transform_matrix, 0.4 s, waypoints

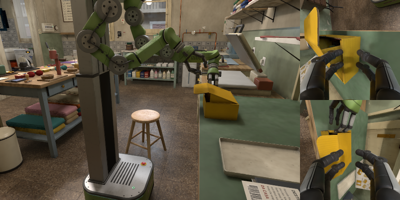R 522 -10 1044, 76 3 -65, 65 2 76, 29, tips 18 -23 147, 18 22 146, -18 22 147, -18 -22 147. L 598 84 897, 0 -69 -72, 2 72 -69, 33, tips 19 24 147, 18 -25 147, -18 -25 146, -18 24 147. Base. Camera 494 -1072 1218, -23 92 -33, 97 24 0
right matrix: -0.036 0.654 0.756 0.522 0.999 0.023 0.027 -0.010 0.000 0.757 -0.654 1.044; gripper: 0.029; thumb: 0.018 -0.023 0.147; index: 0.018 0.022 0.146; middle: -0.018 0.022 0.147; ring: -0.018 -0.022 0.147
left matrix: -1.000 0.016 -0.002 0.598 0.013 0.722 -0.691 0.084 -0.010 -0.691 -0.722 0.897; gripper: 0.033; thumb: 0.019 0.024 0.147; index: 0.018 -0.025 0.147; middle: -0.018 -0.025 0.146; ring: -0.018 0.024 0.147
base: 0.000 0.000 0.000

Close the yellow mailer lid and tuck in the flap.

right matrix: -0.037 0.452 0.891 0.493 0.999 0.015 0.033 -0.013 0.002 0.892 -0.453 1.038; middle: -0.018 0.023 0.147; ring: -0.018 -0.023 0.147
left matrix: -1.000 0.014 -0.010 0.595 0.017 0.731 -0.682 0.084 -0.002 -0.682 -0.732 0.891; gripper: 0.018; index: 0.018 -0.016 0.145; middle: -0.018 -0.020 0.147
